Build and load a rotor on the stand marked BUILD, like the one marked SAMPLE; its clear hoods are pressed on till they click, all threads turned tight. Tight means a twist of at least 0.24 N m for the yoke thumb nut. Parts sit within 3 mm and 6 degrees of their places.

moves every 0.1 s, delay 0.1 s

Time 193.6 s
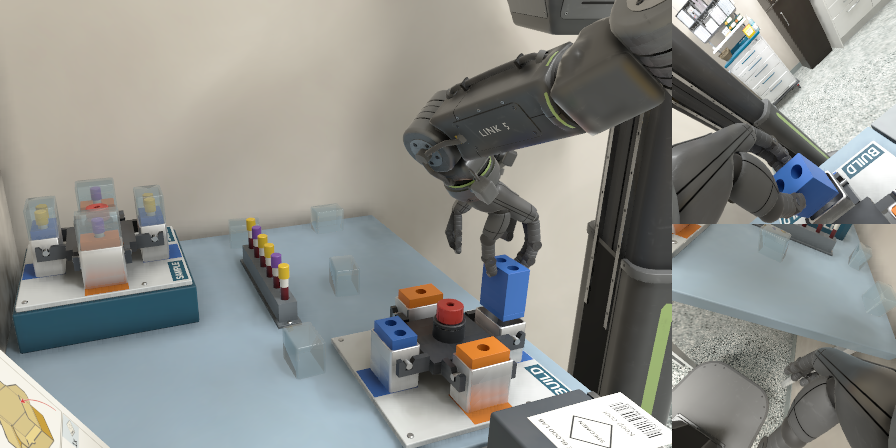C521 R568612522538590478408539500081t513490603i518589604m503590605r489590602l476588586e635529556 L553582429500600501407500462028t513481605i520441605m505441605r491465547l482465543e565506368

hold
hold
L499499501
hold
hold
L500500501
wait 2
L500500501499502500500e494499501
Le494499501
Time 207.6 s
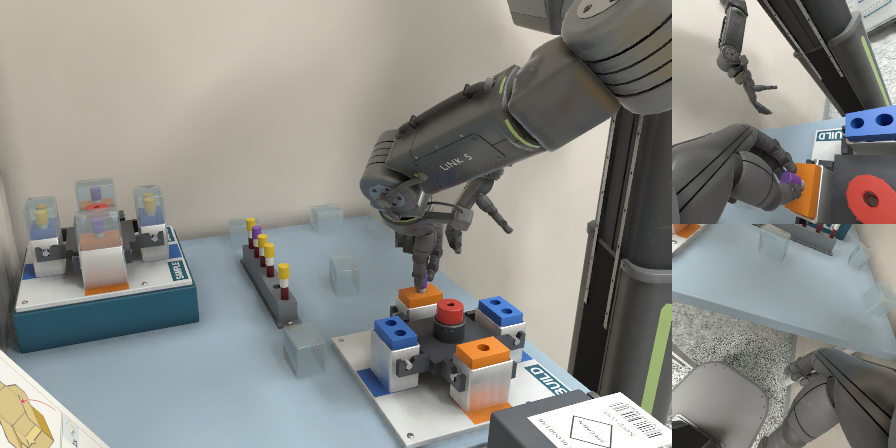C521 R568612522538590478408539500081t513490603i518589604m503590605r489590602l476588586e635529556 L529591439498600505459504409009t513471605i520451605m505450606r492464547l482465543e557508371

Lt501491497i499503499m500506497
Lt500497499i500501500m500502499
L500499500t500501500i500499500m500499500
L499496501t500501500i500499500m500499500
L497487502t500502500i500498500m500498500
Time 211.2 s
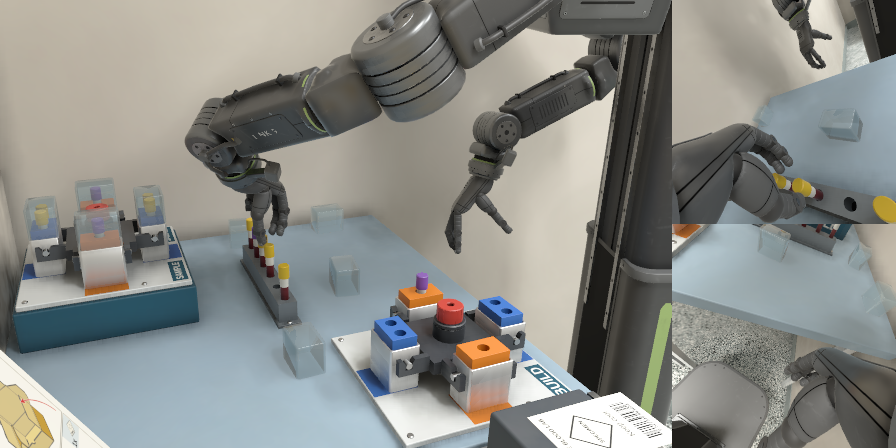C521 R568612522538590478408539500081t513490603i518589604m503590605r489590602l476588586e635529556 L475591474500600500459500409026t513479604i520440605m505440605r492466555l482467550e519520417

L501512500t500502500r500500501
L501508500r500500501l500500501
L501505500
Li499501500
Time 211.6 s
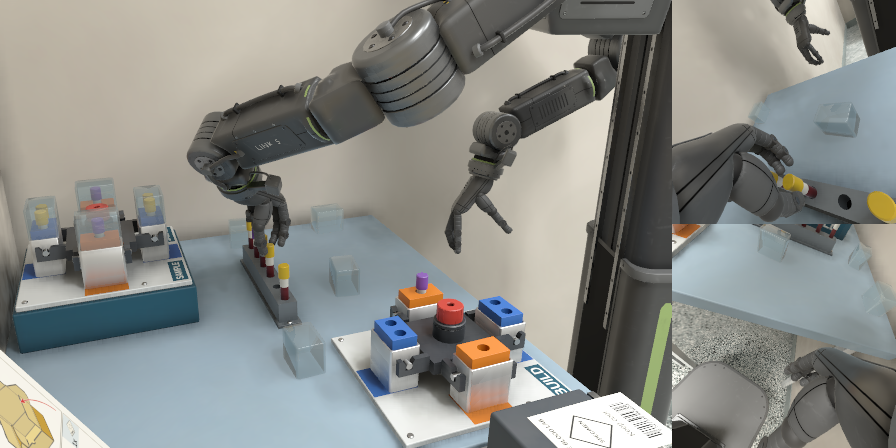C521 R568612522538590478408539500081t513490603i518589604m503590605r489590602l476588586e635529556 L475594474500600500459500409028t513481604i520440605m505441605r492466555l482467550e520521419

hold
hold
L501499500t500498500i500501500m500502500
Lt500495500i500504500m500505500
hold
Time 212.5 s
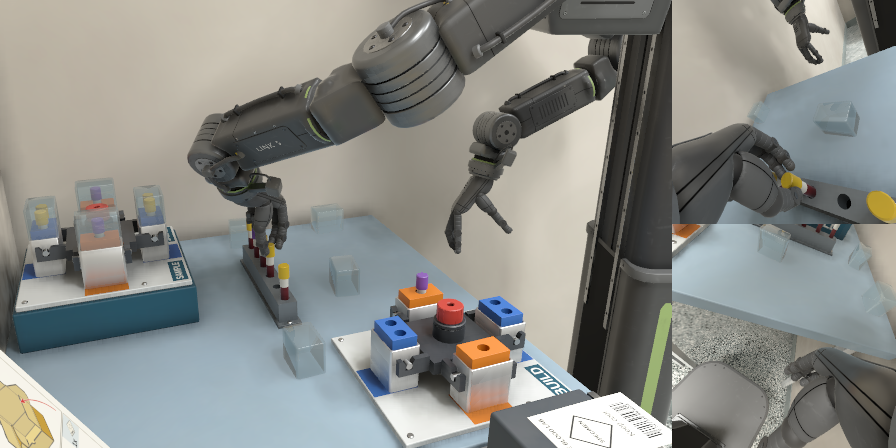C521 R568612522538590478408539500081t513490603i518589604m503590605r489590602l476588586e635529556 L475595474500600500459500409014t513475604i520447605m505449605r492466555l482467550e520521419

Lt500496500i500504500m500505500
Lt500501500i500504500m500499500
Li500504500m500499499
Li500505500
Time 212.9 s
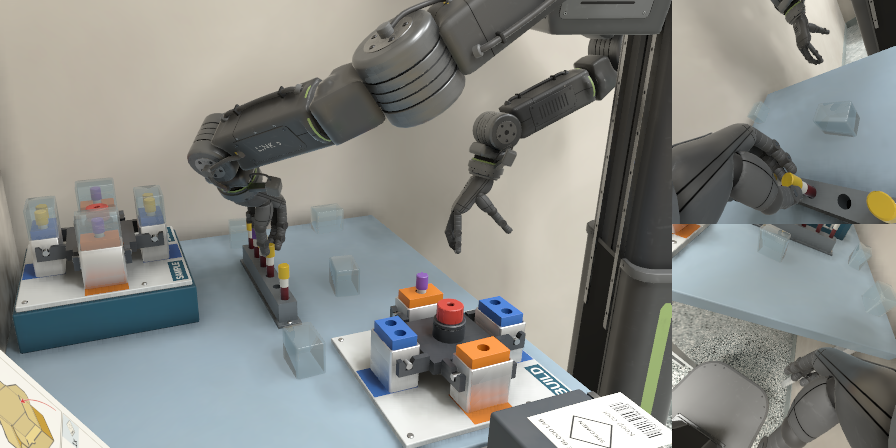C521 R568612522538590478408539500081t513490603i518589604m503590605r489590602l476588586e635529556 L475595474500600500459500409012t513475605i520451605m505449605r492466555l482467550e520521419

Lt500494498i500500499m500504499
Lt501488497i499501499m500506499r500500498l500500498
Lt501490498m500504499l501500498
L501497500t501491498i499503499m499505498r500500497l501500498
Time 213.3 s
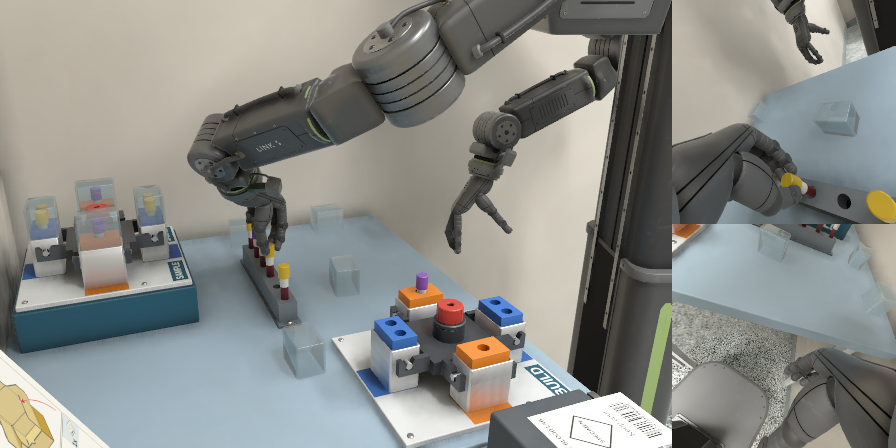C521 R568612522538590478408539500081t513490603i518589604m503590605r489590602l476588586e635529556 L475595474500600500459500409010t513473604i520451605m506450605r492466554l482467549e520521419

L501486500t501490497i499505498l501500498
L502472499m499506497r500500498
L511462494500502500500r500500498l500500498
L522460487500505500500t500490497r500500498l500500498e506484460
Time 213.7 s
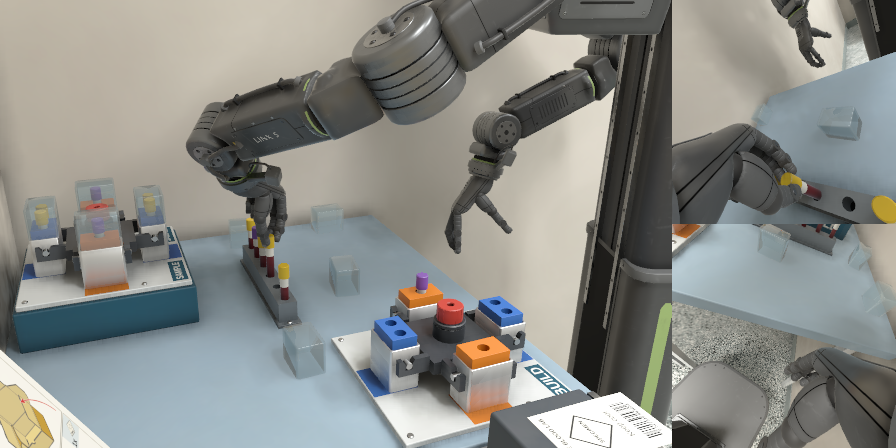C521 R568612522538590478408539500081t513490603i518589604m503590605r489590602l476588586e635529556 L475588474500600500458500409009t513473604i519451605m505451605r492466552l483467547e520519414

L538465477500508500500t500488496m500506497r500500498e514484450
L550473470500510500500t500487496i499506498m500507497r500500498l500500498e522486446
L559480465500510499500t501486496m500508497r500500498e529488445
L563484463501511499500r500499498l500499498e533488448
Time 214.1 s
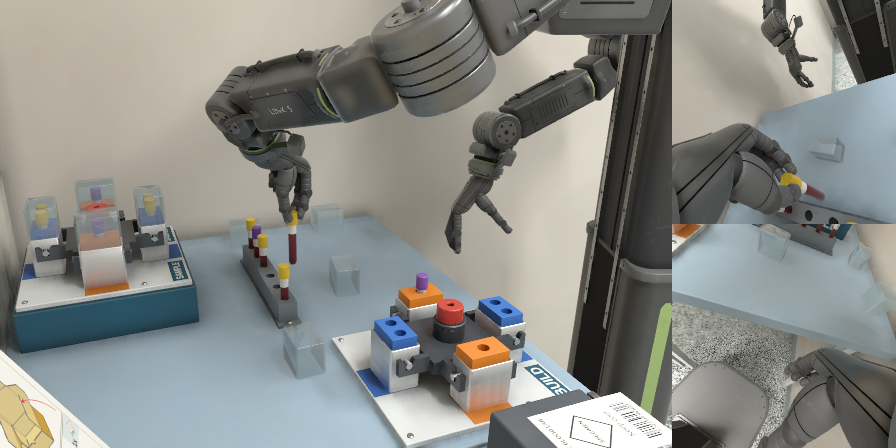C521 R568612522538590478408539500081t513490603i518589604m503590605r489590602l476588586e635529556 L489578465499600500450499413009t513472604i519452605m505451605r492466549l482467544e526514397

L564485463501511499500e535485451
L564486463500511499500m500508496
L564486463500511498500
L563486463500511498500t500486495i499507498r499499499l500499500
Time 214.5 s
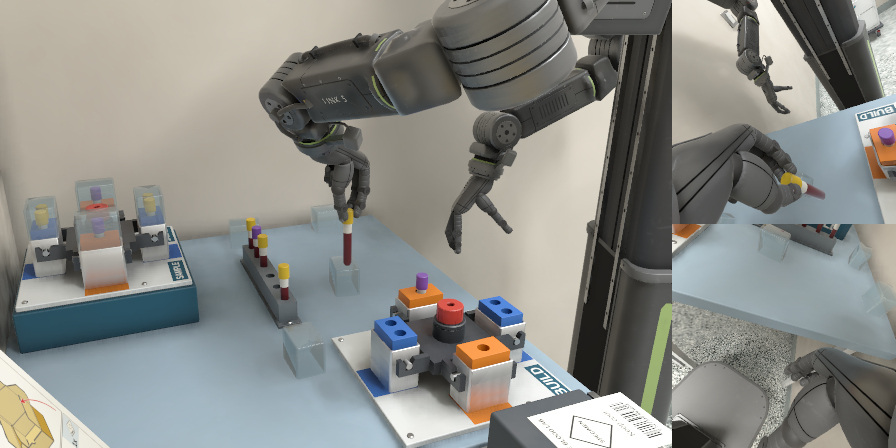C521 R568612522538590478408539500081t513490603i518589604m503590605r489590602l476588586e635529556 L510573453499600500440499420008t513472604i519452605m505451605r492465548l482466543e538509381

L563486462500511498500
L563486462500511499500
L564487463499511499500
L563489463499512499500
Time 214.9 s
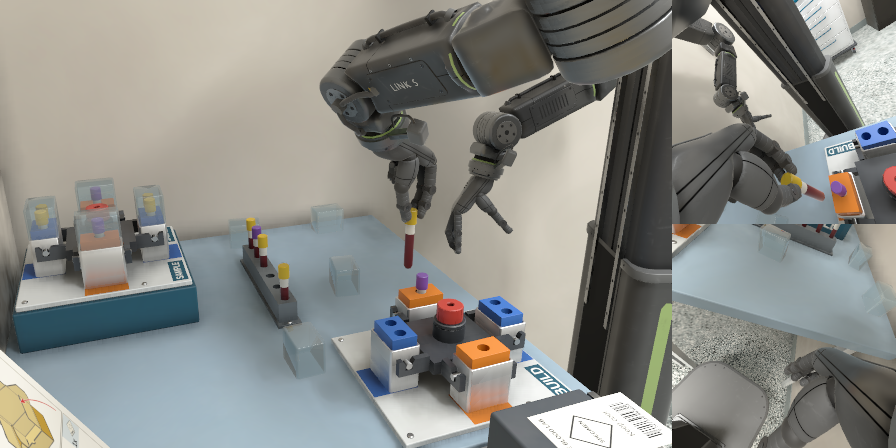C521 R568612522538590478408539500081t513490603i518589604m503590605r489590602l476588586e635529556 L530568440499600501431500428008t513472604i519452605m505451605r491465547l482465543e552500369

L563495464500512499500
L560503465500511499500
L549514472500509499500
L535522480500508499500
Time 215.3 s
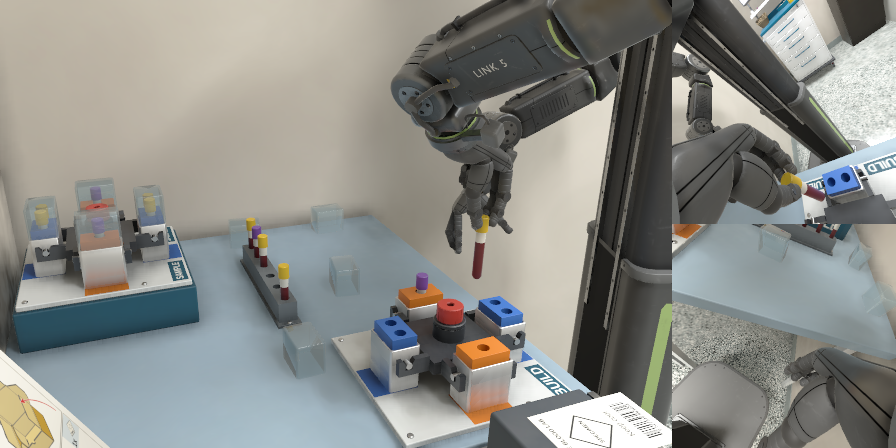C521 R568612522538590478408539500081t513490603i518589604m503590605r489590602l476588586e635529556 L550569429499600501422500437008t513472604i519452605m505451605r491465547l482465543e566491363

L520522489
L509517495499504499500
L503510499
hold
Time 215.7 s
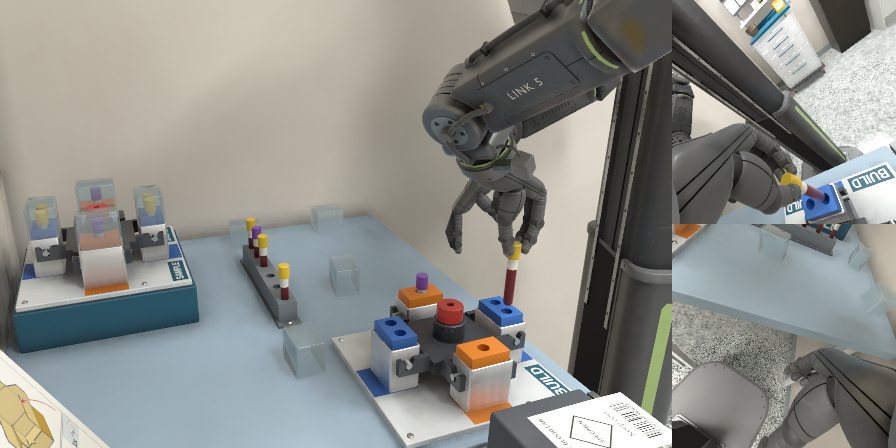C521 R568612522538590478408539500081t513490603i518589604m503590605r489590602l476588586e635529556 L555575426500600500419500441008t513472604i519452605m505451605r491465547l482465543e567492363

hold
L500500500500500500500
L500500500
hold
hold
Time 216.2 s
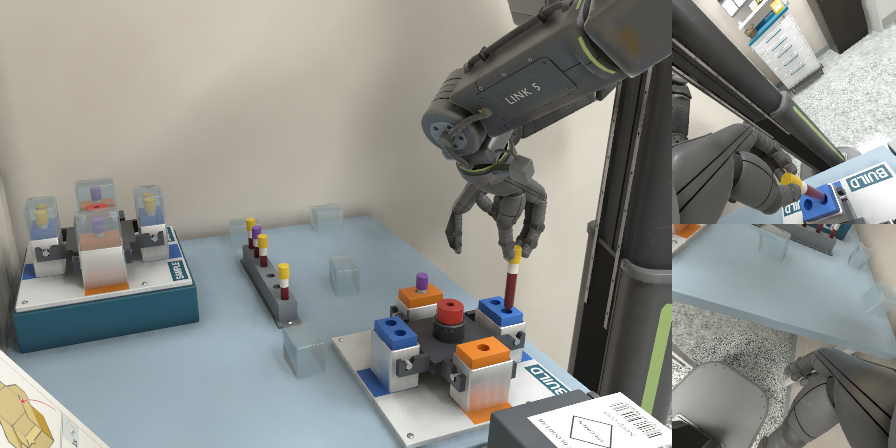C521 R568612522538590478408539500081t513490603i518589604m503590605r489590602l476588586e635529556 L555575426500600500419500441008t513472604i519452605m505451605r491465547l482465543e567492363

hold
hold
L499499502
hold
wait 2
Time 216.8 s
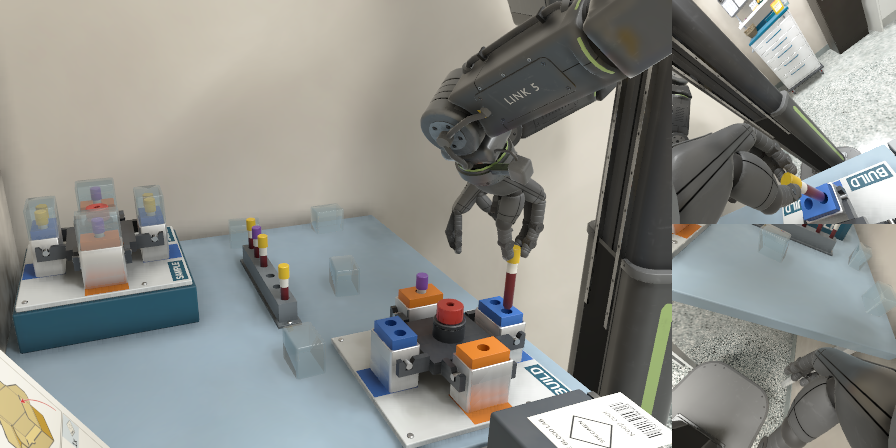C521 R568612522538590478408539500081t513490603i518589604m503590605r489590602l476588586e635529556 L554575426500600500419500441008t513472604i519452605m505451605r491465547l482465543e567492363

L500500501
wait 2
L500500501501500500500
L500501500502500499500
hold
L500502500
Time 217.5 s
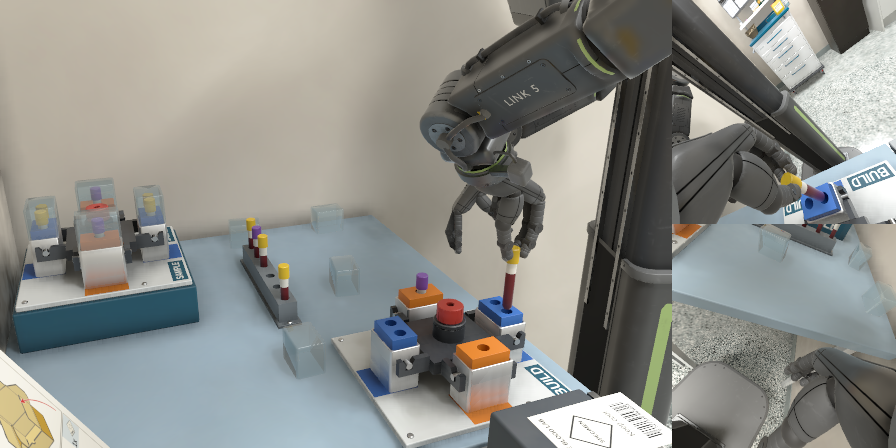C521 R568612522538590478408539500081t513490603i518589604m503590605r489590602l476588586e635529556 L554576426501600502419502441008t513472604i519452605m505451605r491465547l482465543e567492363

L500504501
L500505501
L500506501
L500506501t500487495m500509495r500499500
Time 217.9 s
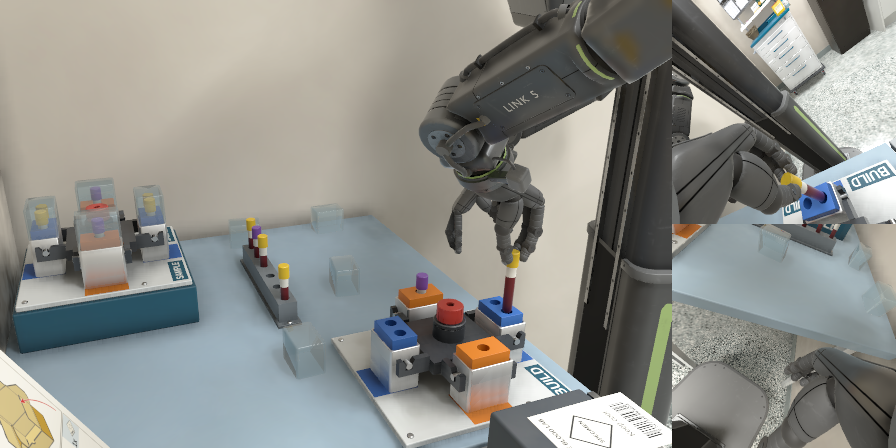C521 R568612522538590478408539500081t513490603i518589604m503590605r489590602l476588586e635529556 L554577426501600502419502441008t513472604i519452605m505451605r491465547l482465543e567493363

hold
hold
Lt499490497i500503498m499506497l500500499
Li500503499
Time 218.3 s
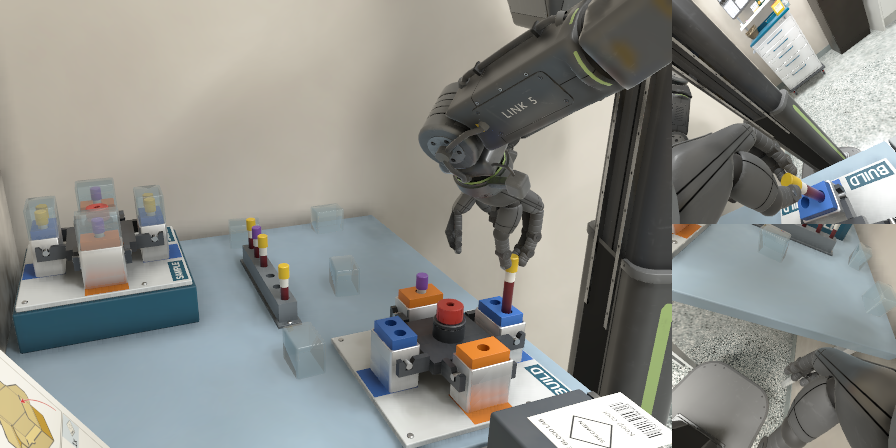C521 R568612522538590478408539500081t513490603i518589604m503590605r489590602l476588586e635529556 L554578426501600502419502441009t512473604i520453605m505451605r491464547l482465543e566494363

hold
hold
L500502501
L501504501499500501500
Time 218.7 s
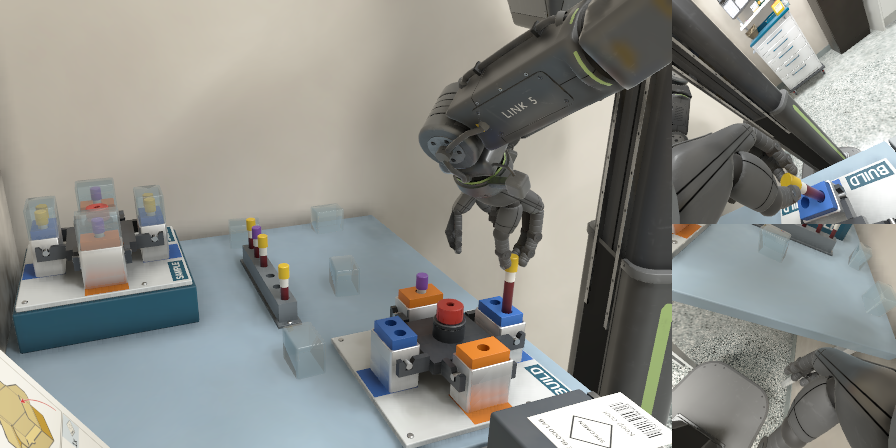C521 R568612522538590478408539500081t513490603i518589604m503590605r489590602l476588586e635529556 L554578426501600502419502441009t512473604i520453605m505451605r491464547l482465542e566494363

L501508501
L501510500
L500515500
L500519500
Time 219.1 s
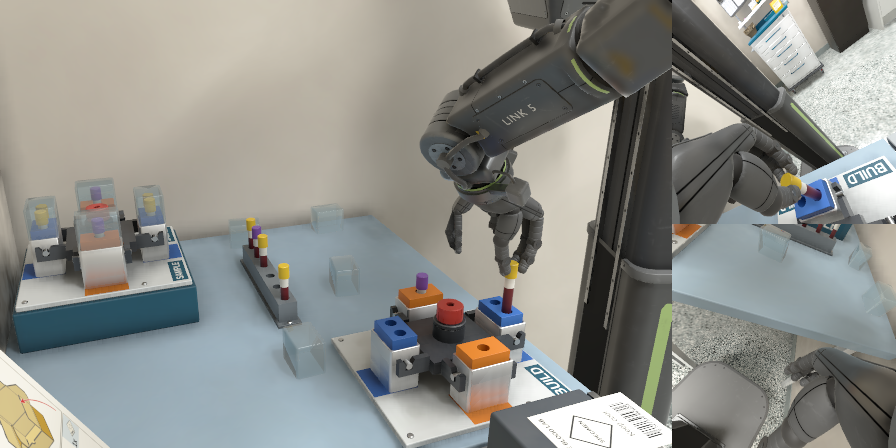C521 R568612522538590478408539500081t513490603i518589604m503590605r489590602l476588586e635529556 L554582426500600501419501441009t512473604i520453605m505451605r491464547l482465542e566496364

L500522501t501490498m500507497
L500522501
L500519501
L500514501e494506503
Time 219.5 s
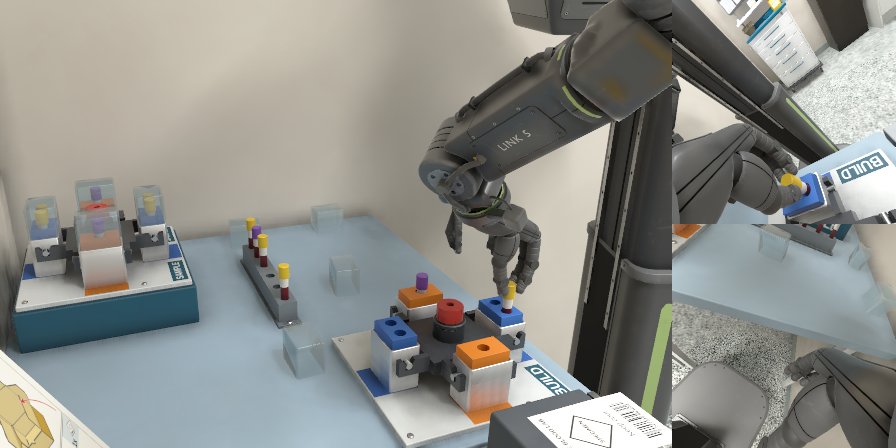C521 R568612522538590478408539500081t513490603i518589604m503590605r489590602l476588586e635529556 L554589426500600501419501441009t512473605i520452605m505451605r491464547l482465542e564500366

L500508501
hold
hold
Lt501489496i499504498
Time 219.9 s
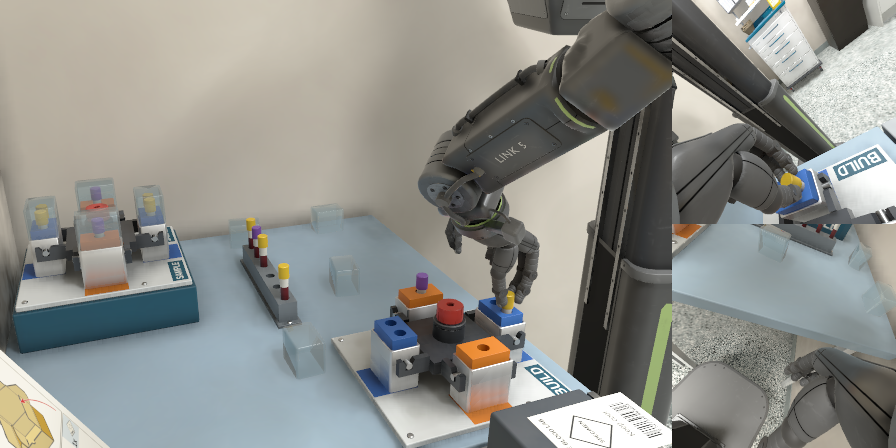C521 R568612522538590478408539500081t513490603i518589604m503590605r489590602l476588586e635529556 L554591426500600501419501441009t513473604i520453605m505451605r491464547l482465542e563501366

Lt501487496i498505498m500508496
Lt501486496i498506498m500509496
Lt500493498i499503499m500505498
L500499500t500500501i501500500m499500500
Lt500501500i501499500m500499500
Lt500501500i501498500m500498500
L499492502500499500500t500502499i500497500m500498500
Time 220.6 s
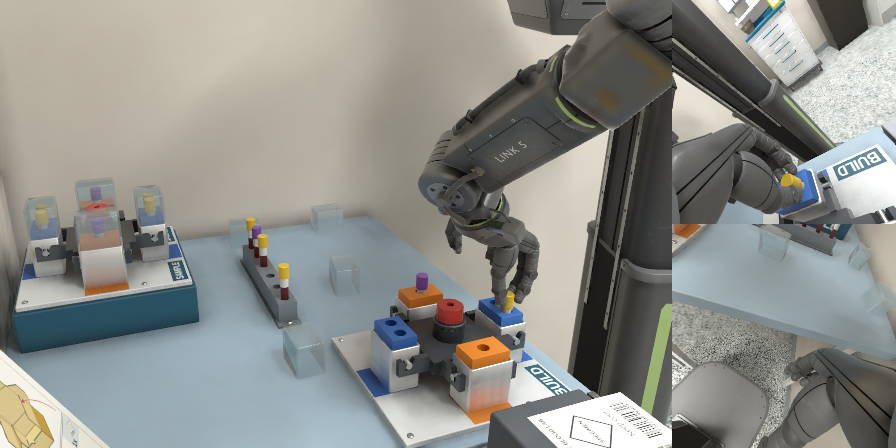C521 R568612522538590478408539500081t513490603i518589604m503590605r489590602l476588586e635529556 L554591426500600501419501441012t512475605i520452605m505450605r491464547l482465542e563501366

L495481503500498500500t500503500i500497500m500497500
L483475508500495500500t500507500i500490500m500491500r500502502l501501502
L464477516500492500500t500507500i500490500m500490500r500501503l501501504
L448485522500490500500i500492500r500502506l500501503
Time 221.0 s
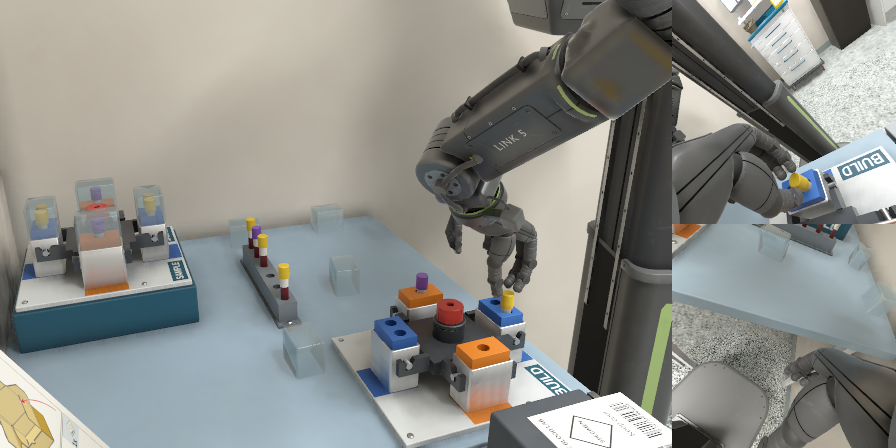C521 R569612522538590478408539500081t513490603i518589604m503590605r489590602l476588586e635529556 L549584428500600501422501438026t512481605i520443605m505442605r491465549l482466544e562499365

L438492526500488500500i500496500l500501505
L435497528500487500500r500500503
L434499528500487500500m501500500r500500502
L434499528500487500500r500500502
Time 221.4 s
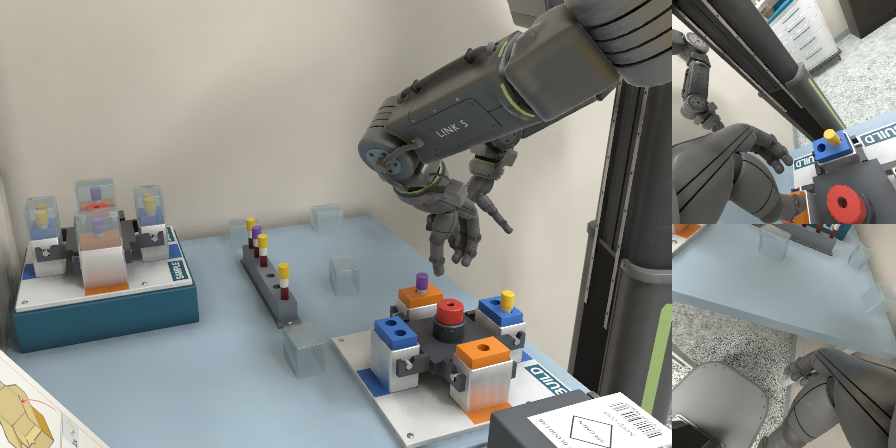C521 R568612522538590478408539500081t513490603i518589604m503590605r489590602l476588586e635529556 L531583435500600501430501429032t512483605i520439605m505439605r491466554l482467549e552505371

L435499528499487500500l500500501e462516528
L435499528499487501500e462513530
L434500528499487501500
L434501528500487501500
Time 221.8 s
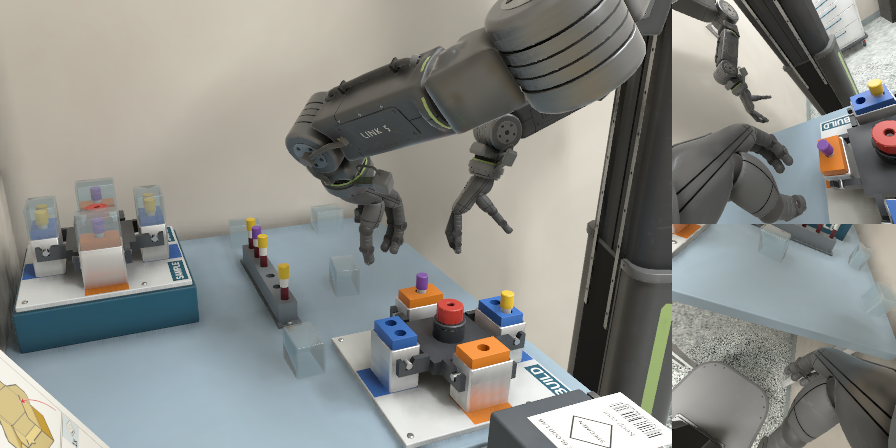C521 R568612522538590478408539500081t513490603i518589604m503590605r489590602l476588586e635529556 L509583444501600501441501419032t512483605i520439605m506439605r492466555l482467550e539511381

L435502527500487501500l501500500
L442504525500488501500
L453509520499490501500
L467512515499493502500
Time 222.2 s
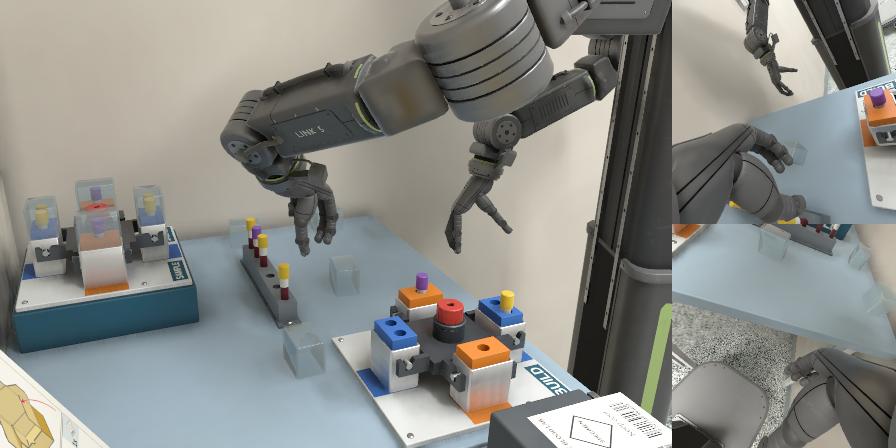C521 R568612522538590478408539500081t513490603i518589604m503590605r489590602l476588586e635529556 L488584453501600501453501412032t512483605i520439605m506439605r492466555l482467550e529515394

L481513508499495502500
L492510504
hold
L500502500
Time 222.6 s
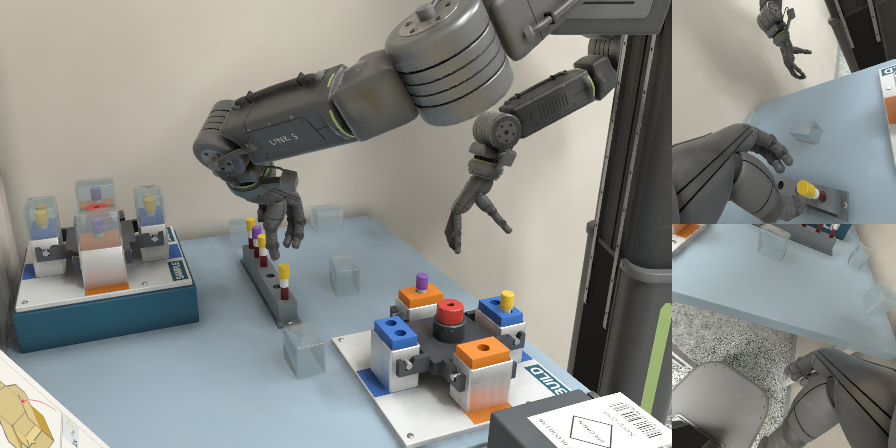C521 R568612522538590478408539500081t513490603i518589604m503590605r489590602l476588586e635529556 L481587456500600500458500409032t512483605i520439605m506439605r492466555l482467550e526517399

hold
hold
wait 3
L502499500
hold
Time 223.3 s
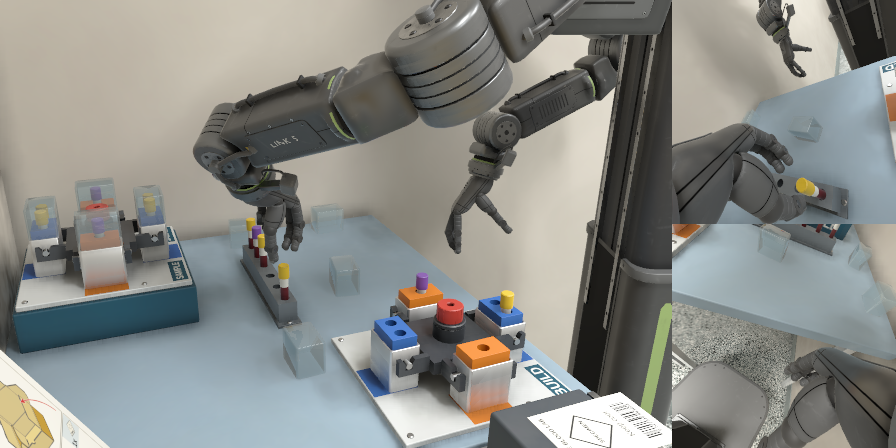C521 R568612522538590478408539500081t513490603i518589604m503590605r489590602l476588586e635529556 L481588455500600500458500409032t512483605i520439605m506439605r492466555l482467550e526517399

L502499500
hold
hold
L502505501t500497499
L502511501500499499500t501492499i499503500m500503500r500500499
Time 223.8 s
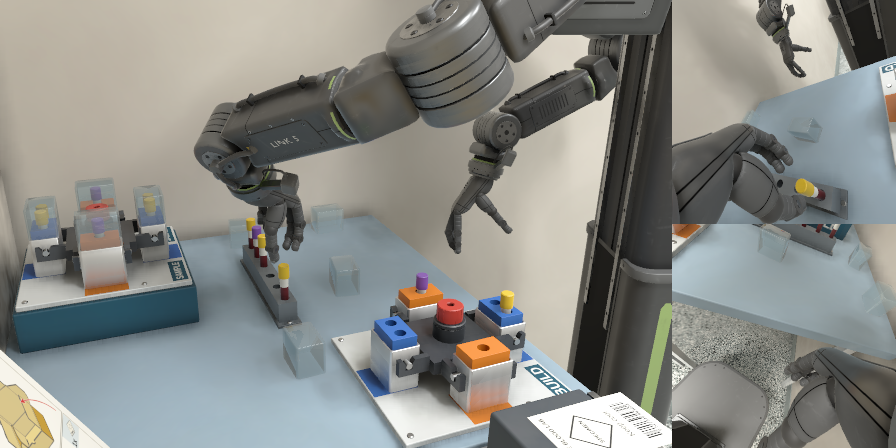C521 R568612522538590478408539500081t513490603i518589604m503590605r489590602l476588586e635529556 L481588455500600500458500409032t512483604i520439605m506439605r492466555l482467550e527517399

L502516501t500498500i499500500m499500500r500501500
L502516501t501494499i500503499m500503499r500500499
L502513501t500502500i501500500m500500501r500500501e499503505
L501509500
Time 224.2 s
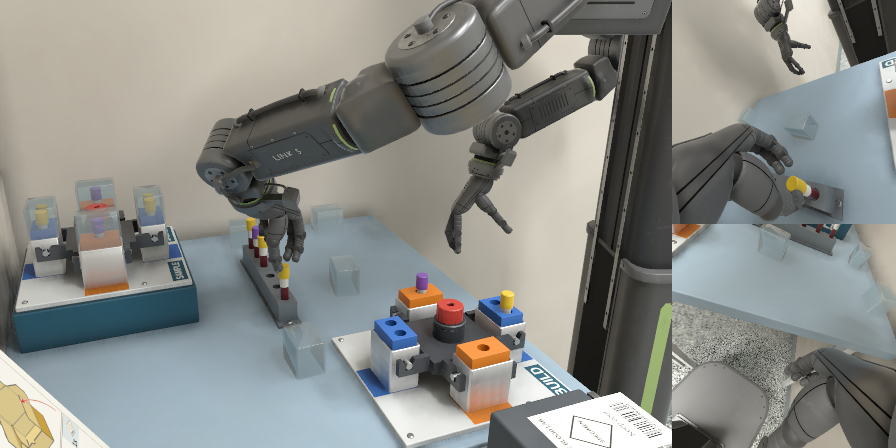C521 R568612522538590478408539500081t513490603i518589604m503590605r489590602l476588586e635529556 L482593456501600500459500409024t513477604i520441605m505441605r492466555l482467550e527519401

L501505500m500499501
hold
Li499500500
hold
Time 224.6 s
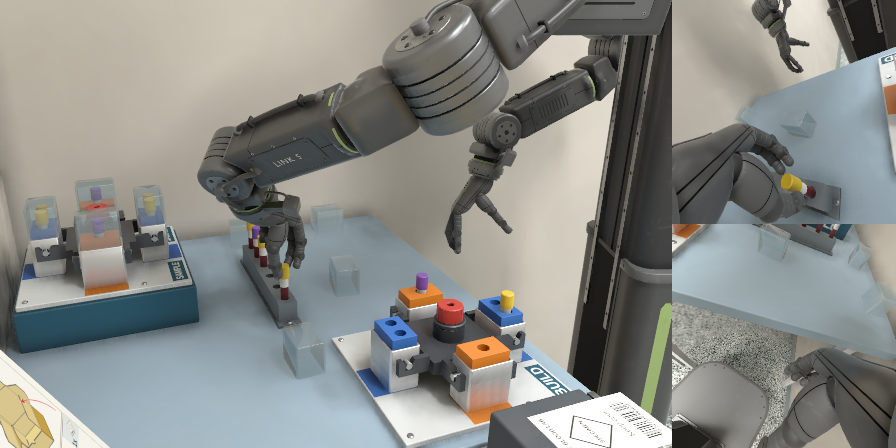C521 R568612522538590478408539500081t513490603i518589604m503590605r489590602l476588586e635529556 L482595456501600500459500409028t513480604i520440605m505440606r492466556l482467550e526519402

hold
Lt500496500i500504500m500506499
hold
Li500504500m500506499
Lt500497500i500504500m500505500
Li500504500m500504500
